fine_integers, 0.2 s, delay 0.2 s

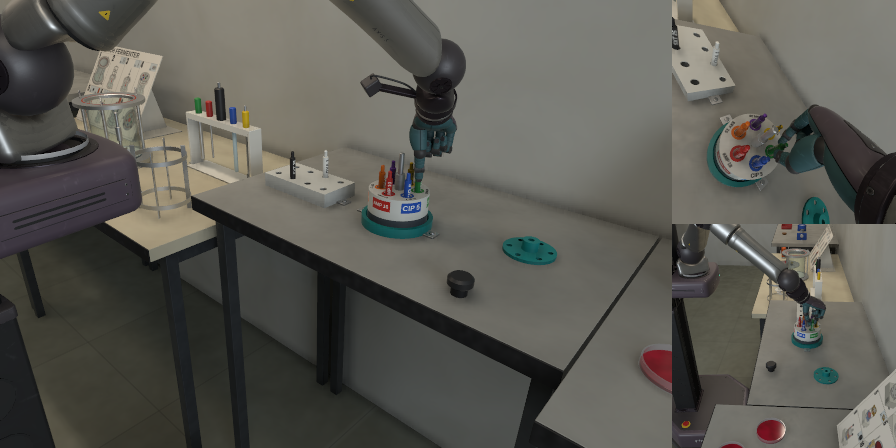R 580 -286 107, 3 1 -100, 91 42 3, 1, tips 15 35 124, 16 58 125, 6 44 65, -10 42 57, -21 41 52. Base. Camera -222 -680 422, 73 53 -43, 59 -80 2
58023,-28584,10726,16807,26345,370,115,1503,3486,12409,1602,5751,12520,599,4449,6468,-1036,4182,5726,-2147,4139,5197,0,0,0

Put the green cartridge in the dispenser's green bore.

57964,-28610,9995,16796,26339,361,0,1603,4033,12259,1647,5297,12375,593,4443,6446,-1067,4211,5696,-2088,4134,5194,0,23,-1
